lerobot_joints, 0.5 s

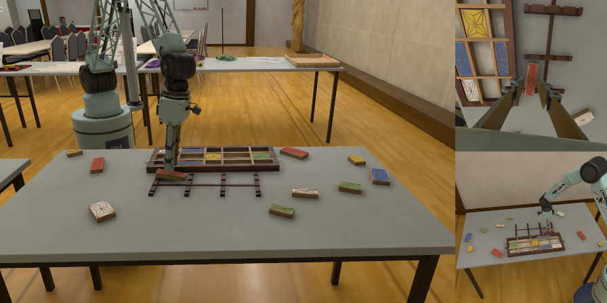R joints 4 36 109 -11 40 -34, 725 -87 70, -8 -11 -99, 62 -78 4, 40. Torso joints 12. Base. Camera 1622 -699 585, -65 65 -41, 71 71 0
{"j1.pos": 3.9, "j2.pos": 35.6, "j3.pos": 109.0, "j4.pos": -10.6, "j5.pos": 40.0, "j6.pos": -33.7, "grip.pos": 23, "t1.pos": 11.7, "forward.pos": 0.0, "left.pos": 0.0, "turn_left.pos": 0.0}

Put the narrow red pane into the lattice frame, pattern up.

{"j1.pos": 4.3, "j2.pos": 36.9, "j3.pos": 108.8, "j4.pos": -9.7, "j5.pos": 39.5, "j6.pos": -34.9, "grip.pos": 23, "t1.pos": 11.6, "forward.pos": 0.1, "left.pos": 0.0, "turn_left.pos": 0.0}
